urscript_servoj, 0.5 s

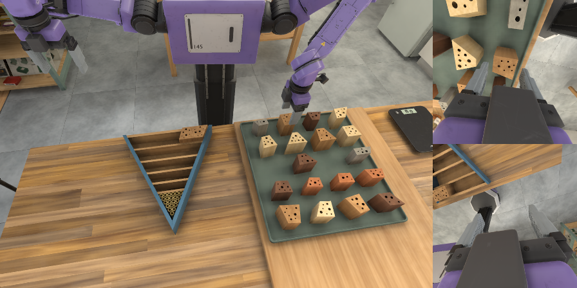R joints 163 77 50 105 2 -159 97, 387 -413 353, 0 0 -100, 0 -100 0, 94. L joints 167 46 8 136 -45 -65 -17, 361 272 127, 0 1 -100, -98 -18 0, 66. Torso joints 838. Base. Camera 940 9 787, -56 0 -83, 0 100 0
servoj([2.8427, 1.3462, 0.8679, 1.8257, 0.0264, -2.7692, 1.6852]) # right
rq_move(0) # right
servoj([2.9216, 0.8085, 0.1347, 2.3738, -0.7865, -1.1348, -0.2892]) # left
rq_move(76) # left
set_torso([0.838])
set_base([0.000, 0.000, 0.0000])

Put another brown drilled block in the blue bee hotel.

servoj([2.8433, 1.3469, 0.8677, 1.8271, 0.0264, -2.7693, 1.6862]) # right
servoj([2.8338, 0.8178, 0.1318, 2.3764, -0.8978, -1.0670, -0.2589]) # left
